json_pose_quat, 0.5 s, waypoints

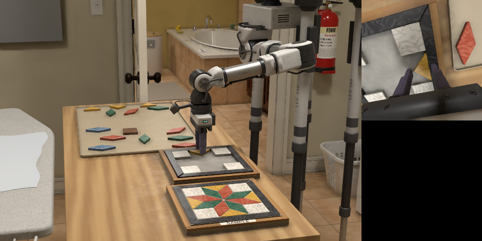R 642 318 37, -1 0 -100, -24 -97 1, 43. Base. Camera 1436 1832 655, -41 -86 -29, -90 43 0
{"arm": {"position": [0.642, 0.318, 0.037], "rotation": [0.002, 0.993, -0.122, -0.004], "gripper": 0.043}, "base": [0.000, 0.000, 0.000]}

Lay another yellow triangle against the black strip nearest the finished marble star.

{"arm": {"position": [0.678, 0.162, 0.082]}}
